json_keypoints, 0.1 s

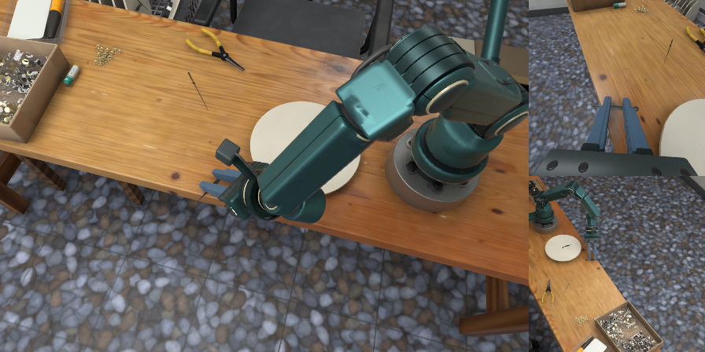R 364 122 734, 65 -31 -70, -43 -90 0, 20. Camera 229 371 1293, 8 -45 -89, -97 -25 4
{"arm": {"points": [286.3, 159.0, 818.2, 372.5, 140.1, 734.5, 355.3, 104.0, 734.5]}}

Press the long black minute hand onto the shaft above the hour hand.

{"arm": {"points": [275.4, 163.6, 816.4, 360.6, 145.2, 731.6, 343.4, 109.1, 731.6]}}
